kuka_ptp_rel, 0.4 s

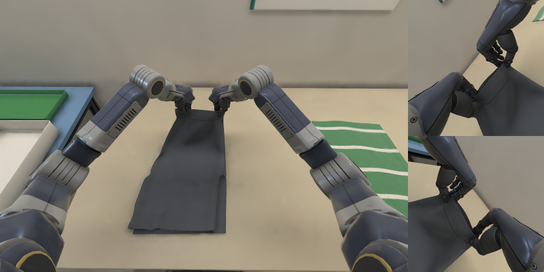R joints 22 57 -56 79 42 -71 13, 608 -53 943, 2 6 -100, 89 45 4, 0, tips 17 32 124, 20 48 125, 7 46 125, -13 47 122, -27 49 110. L joints 25 59 -61 79 46 -69 13, 609 64 944, 2 -7 -100, -89 45 -5, 0, tips 15 -34 124, 20 -49 125, 2 -47 125, -13 -47 122, -28 -49 109. Torso joints 583. Base. Head 0 52. Camera 110 0 1437, 61 0 -79, 0 -100 0

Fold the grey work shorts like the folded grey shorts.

R: PTP_REL {A1 4.14, A2 -1.17, A3 -0.99, A4 11.75, A5 -0.93, A6 -4.71, A7 4.39}
L: PTP_REL {A1 4.10, A2 -1.20, A3 -0.13, A4 11.75, A5 -1.49, A6 -4.85, A7 4.51}
